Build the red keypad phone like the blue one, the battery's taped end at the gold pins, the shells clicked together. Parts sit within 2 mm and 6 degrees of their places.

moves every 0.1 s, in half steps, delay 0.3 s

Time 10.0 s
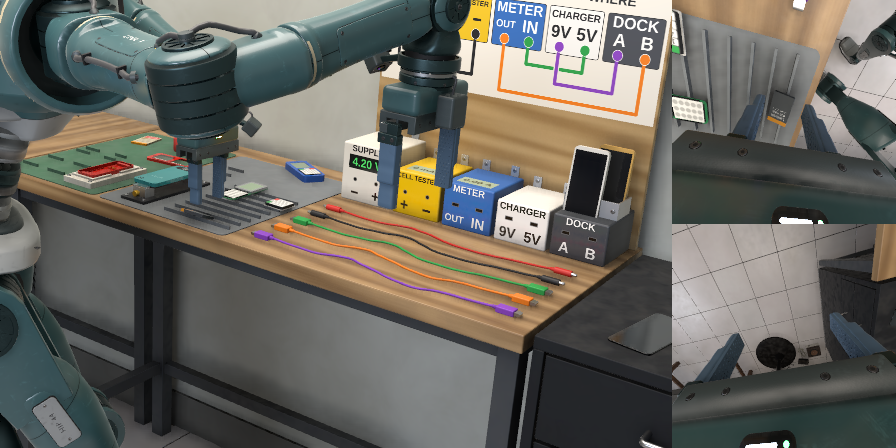C519 R530586531500600500559500580110e471549487 L452639680501600500442500418048e399562728

L498500501498512501500
L498500501497524502500
L498502504492536503500
L498502507491546504500
L498502507490552503500
L496502505487554503500
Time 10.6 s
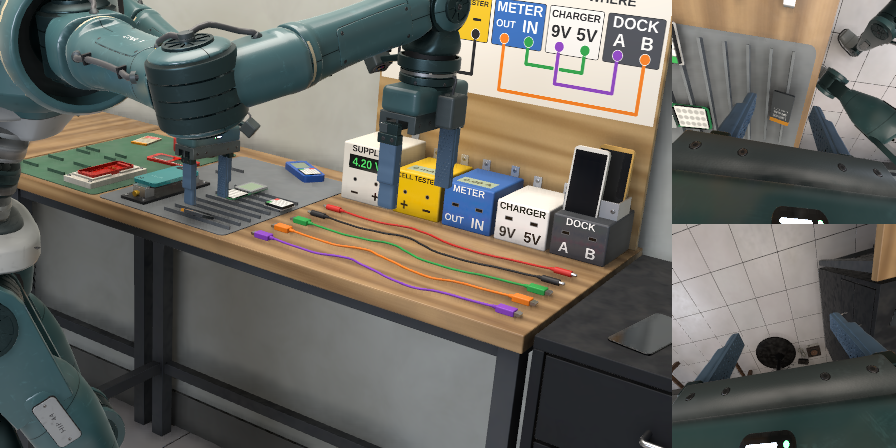C519 R530586531500600500559500580110e471549487 L452639680499600498432498427068e399562728

L496502505487554503500
L496502505487554500500
L496502505487554500500
L496500505484552499500
L496500505483554498500e498496501
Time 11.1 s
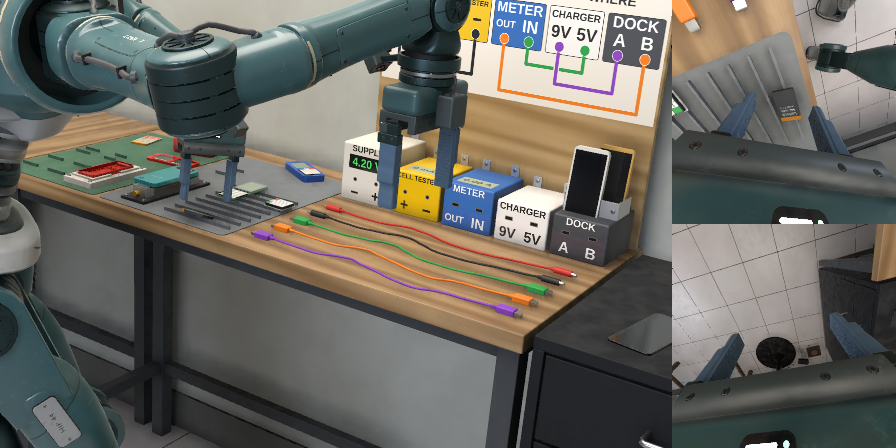C519 R530586532500600500559500580110e471549487 L451639682492599489406489469068e397561729

L496502508485552497500
L498502507484552495500
L496502505482552493500
L495502506482550493500
L496500505484546495500
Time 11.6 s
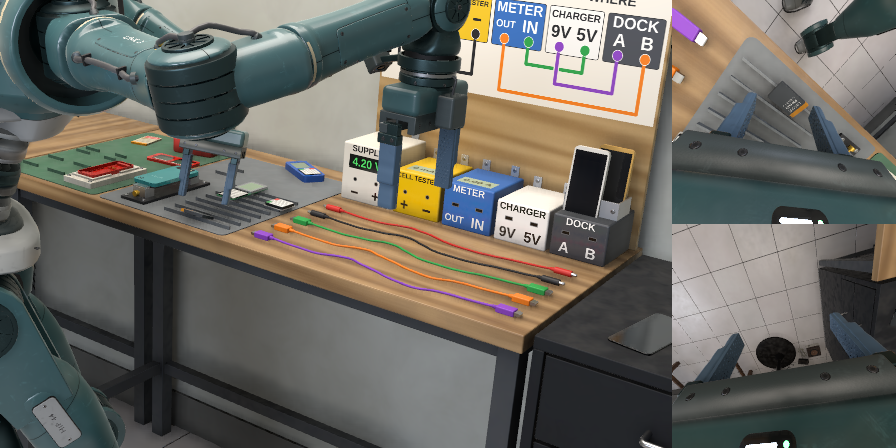C519 R530586531500600500559500580110e471550487 L450640683486597479402490520068e397561729

L499500506486536495500
L500502503490526497500
L498500501496514498500
hold
L500500500
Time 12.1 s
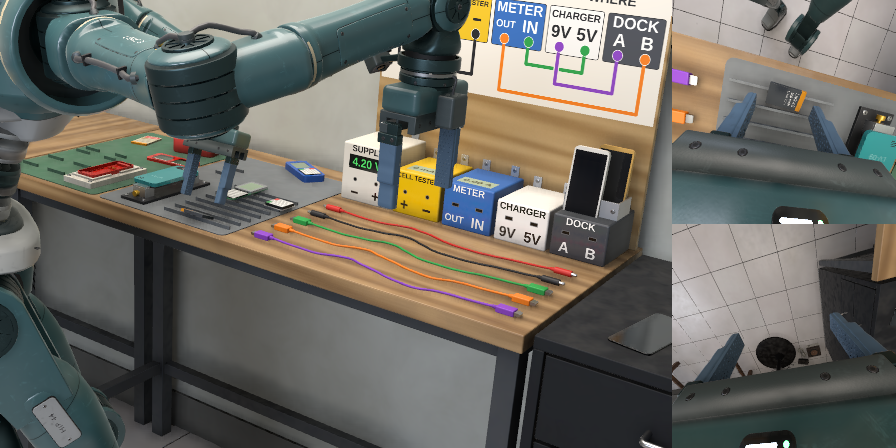C519 R530586531500600500559500580110e471550487 L450640685480594472418500558068e396563729

hold
L500502500500500500496
L498510497
L492518493
L491522492500498500500
L495520494
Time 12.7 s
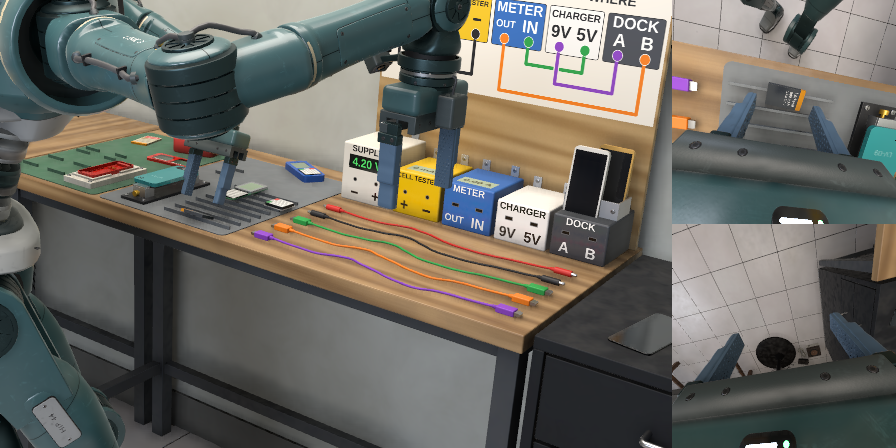C519 R530586532500600500559500580110e471550487 L450640685480594472421502561064e396563729

L496516495
L496514495
hold
hold
L500500500
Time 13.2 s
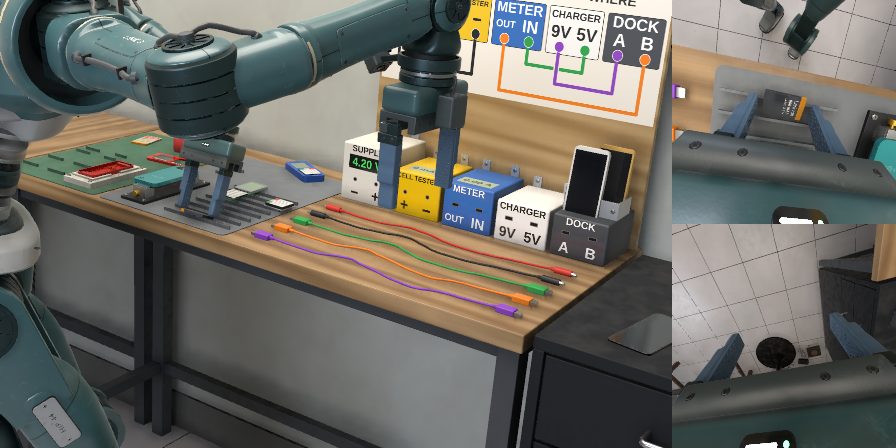C519 R530586532500600500559500580110e471550487 L448645683480594471420501560064e396565729

L500500500500500500496
hold
L500500500500500500496
L500500500500500500496
hold
L500500500500500500496
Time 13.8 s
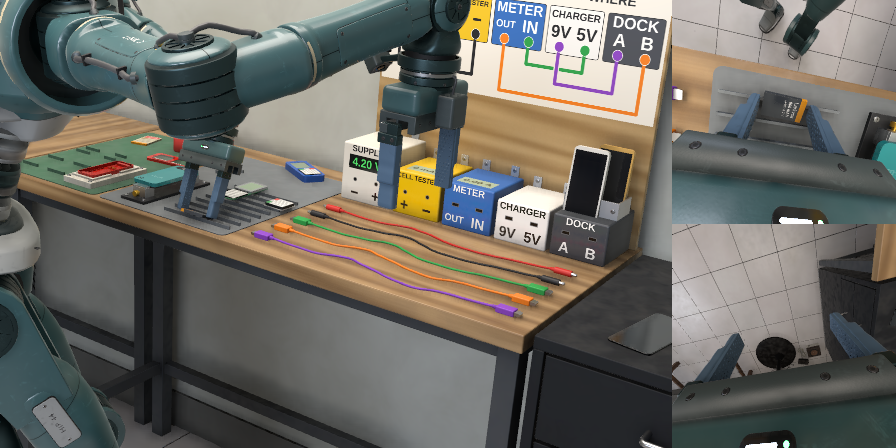C519 R530586532500600500559500580110e471550487 L448646683480594471420501560059e396566729

hold
L500500500500500500496
hold
L500500500500500500496
hold
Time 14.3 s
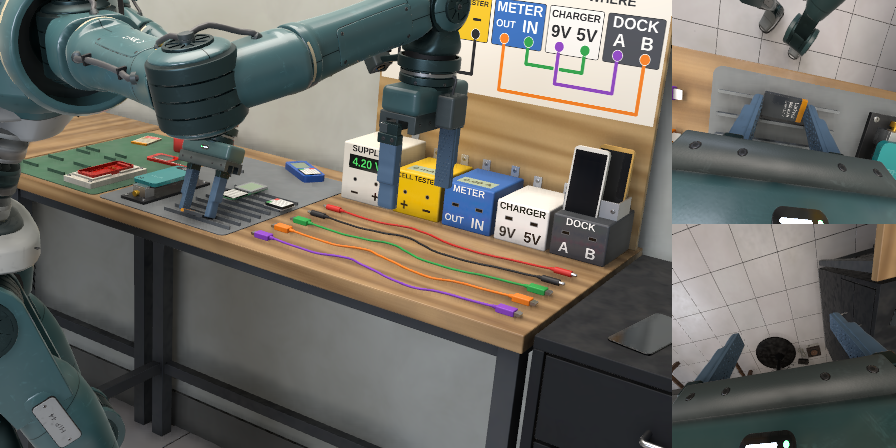C519 R530586531500600500559500580110e471550487 L448646683480594471420501560052e396566729

hold
L502496499505504496500
L503492500510510493500
L501490502511512491500
L501490502511514491500e504484502
L501494502510516490500
L501498502510520487500
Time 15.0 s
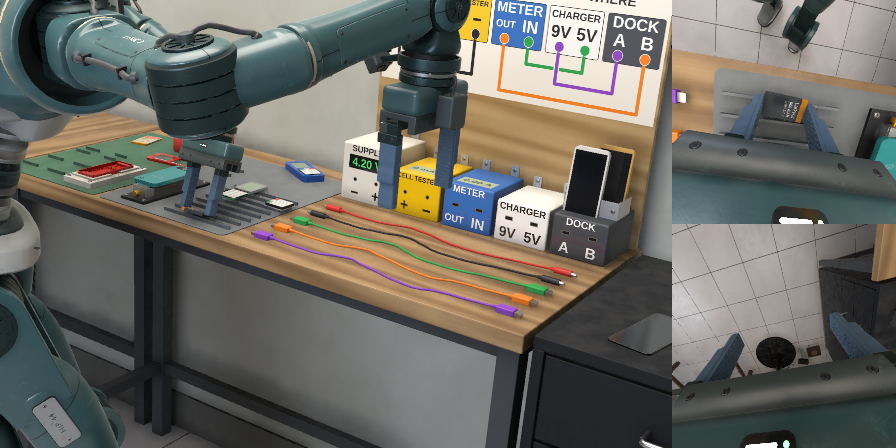C519 R530586531500600500559500580110e471550487 L448645683482596477423501564051e396565729

L501500504510522487500
L504500505510522487500
L502500503510522487500
L502500503510522487500
L502500503510520487500
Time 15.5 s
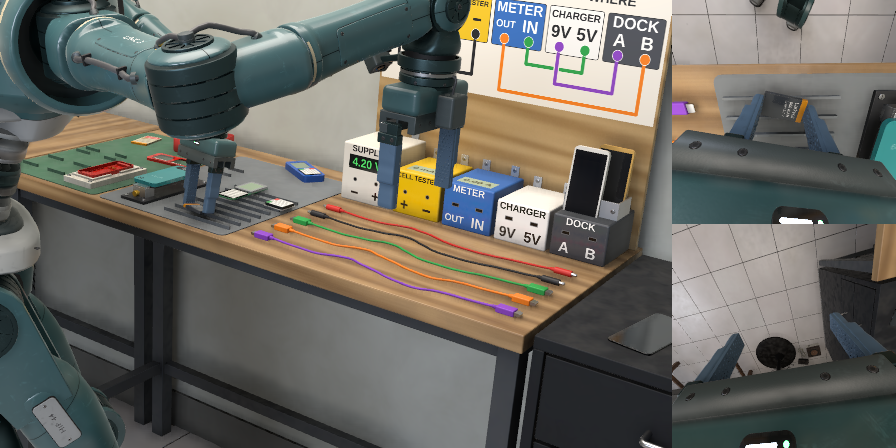C519 R530586531500600500559500580110e471550487 L448644684490599489436502577051e396563729

L502502503508516491500
L501508502505510494500
L500514500503506498512
hold
L500502500500500500500
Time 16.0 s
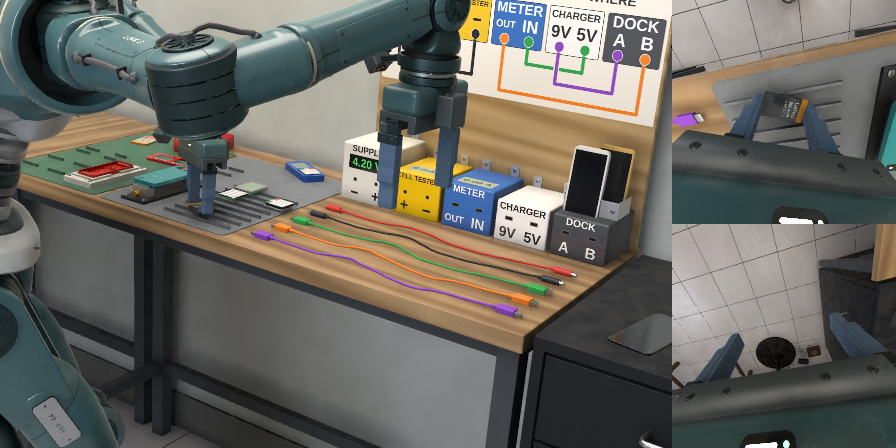C519 R530586531500600500559500580110e471550487 L449644685499600499451501587051e395562729

hold
hold
hold
L500486500500496500496
L500474500500490500500
L503476498500474500496
